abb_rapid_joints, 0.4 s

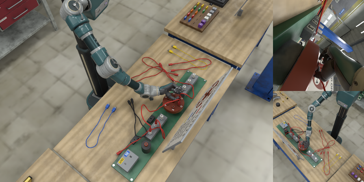R joints 53 21 -118 46 -83 -55 90, 696 -99 925, 99 -15 -2, 15 98 10, 11, tips 17 29 106, 18 66 108, 6 44 72, -10 42 62, -22 40 57. Torso joints 891. Base. Camera 871 -848 2181, -29 44 -85, 87 49 -5
MoveAbsJ [53.1,20.5,-117.7,45.7,-83.4,-55.5,90.4], vmax, fine, tool0;
g_MoveTo 11.5;
Set_thumb [17.2,28.6,106.2];
Set_index [17.5,66.0,107.7];
Set_middle [6.1,44.1,71.9];
Set_ring [-9.9,41.5,62.0];
Set_little [-21.9,39.5,56.8];
Set_torso [890.5];
Set_base [0.0,0.0,0.0];

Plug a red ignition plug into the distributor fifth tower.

MoveAbsJ [56.1,27.0,-118.0,60.2,-79.6,-57.1,81.1], vmax, fine, tool0;
g_MoveTo 12.5;
Set_thumb [17.4,27.4,106.5];
Set_index [17.6,66.9,107.8];
Set_middle [6.1,44.1,73.9];
Set_ring [-9.9,41.7,64.6];
Set_little [-21.4,39.4,58.4];
Set_base [0.0,-0.1,0.0];
